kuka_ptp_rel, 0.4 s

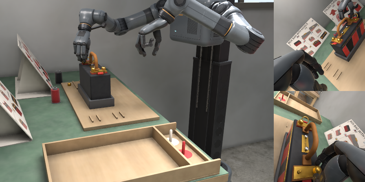R joints 49 47 -35 94 65 -71 2, 666 -151 194, -1 -2 -100, 76 65 -2, 17, tips 17 32 123, 25 66 125, 6 64 124, -13 41 61. L joints 38 63 -14 109 76 -82 3, 600 267 288, -1 1 -100, -82 57 1, 22, tips 17 -27 124, 25 -66 125, 6 -66 125, -13 -41 66. Torso joints 700. Base. Camera 1333 1164 519, -57 -76 -32, -80 60 1

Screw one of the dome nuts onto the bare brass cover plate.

R: PTP_REL {A1 3.09, A2 -1.33, A3 0.94, A4 -6.88, A5 11.13, A6 -3.00, A7 -19.58}
R: GRIP(0.0)
R: SET_thumb({thumb_x 3.4, thumb_y 29.2, thumb_z -12.0})
R: SET_index({index_x -1.1, index_y -14.8, index_z -5.2})
R: SET_middle({middle_x 0.0, middle_y -13.5, middle_z -5.7})
R: SET_ring({ring_x 0.3, ring_y 0.1, ring_z -5.0})
L: PTP_REL {A1 -0.17, A2 0.08, A3 0.17, A4 -0.01, A5 0.11, A6 0.05, A7 -0.13}
L: GRIP(22.6)
